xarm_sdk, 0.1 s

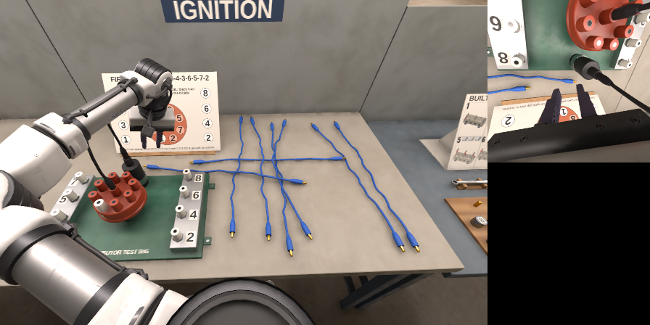R 750 261 187, 6 33 -94, -34 90 29, 28. Base. Head -2 47. Camera 249 -2 633, 68 -2 -73, -3 -100 0
arm.set_servo_cartesian([750.4, 261.5, 187.5, 162.9, 9.2, -162.1])
arm.set_gripper_position(218)
base.move(0.0, 0.0, 0.0)
head.move(-1.7, 47.0)

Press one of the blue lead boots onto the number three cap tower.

arm.set_servo_cartesian([759.5, 259.4, 180.6, 161.6, -0.2, -173.3])
